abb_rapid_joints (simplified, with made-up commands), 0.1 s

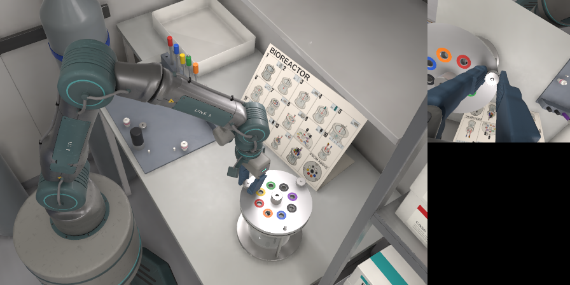R joints 52 16 107 0 57 -35, 327 -385 205, -1 0 -100, 30 95 0, 24. Torso joints 174. Base. Camera -248 -668 1223, 50 34 -80, 56 -83 0
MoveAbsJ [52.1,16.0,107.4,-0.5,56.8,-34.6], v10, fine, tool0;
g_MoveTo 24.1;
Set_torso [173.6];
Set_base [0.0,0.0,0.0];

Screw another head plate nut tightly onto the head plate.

MoveAbsJ [51.8,16.6,106.5,-0.3,56.9,-4.4], v40, fine, tool0;
g_MoveTo 14.1;
Set_base [0.0,-0.1,0.0];
